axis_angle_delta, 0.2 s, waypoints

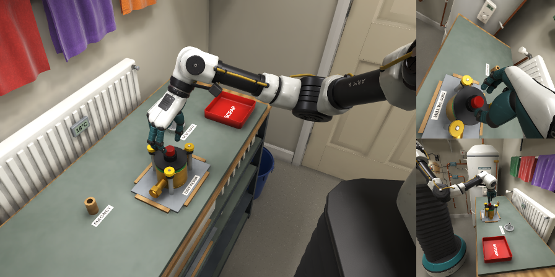R 469 -383 170, 0 0 -100, 64 77 0, 40, tips 15 19 124, 24 74 125, 6 75 125, -10 40 66, -21 39 59. Base. Camera 336 234 756, 3 -74 -67, -100 -6 2

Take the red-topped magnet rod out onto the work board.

position: -0.1 0.0 -1.8; rotation: -0.34 -0.05 -0.94 0.2; gripper: 4.1; thumb: 0.0 0.0 0.0; index: 0.0 0.0 0.0; middle: 0.0 0.0 0.0; ring: 0.0 0.0 0.0; little: -0.1 0.0 0.0
base: 0.0 0.0 0.0
